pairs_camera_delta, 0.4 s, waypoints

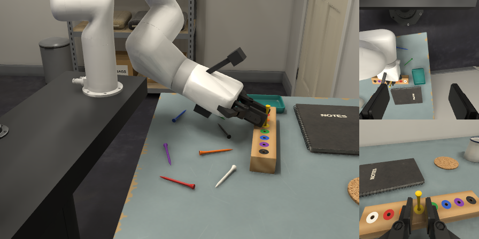R 155 -14 782, 87 47 -17, -39 42 -82, 20. L 6 -338 834, 0 89 46, 22 -45 87, 89. Camera 405, 0 -89 -46

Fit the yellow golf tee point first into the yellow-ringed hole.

R: position x=-4 y=-6 z=-1 rotation rx=+0.0 ry=-0.5 rz=+0.3 grip=+22
